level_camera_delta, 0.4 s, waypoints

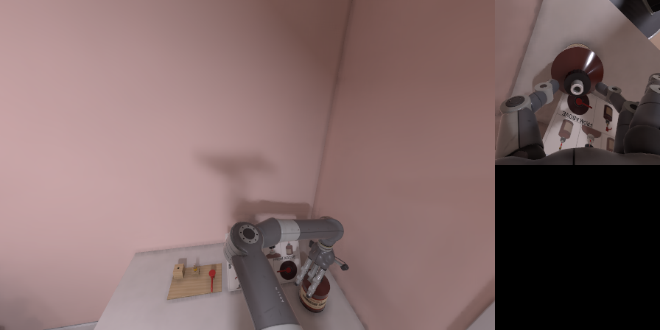R 335 781 520, 0 100 0, -79 0 -62, 68, tips 0 -46 175, 30 123 159, 0 44 178, -30 120 161. Base. Camera 979, 0 39 92, 100 0 0

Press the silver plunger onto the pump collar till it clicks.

R453470502497463493471t500516500i500501499m500484500r500504496
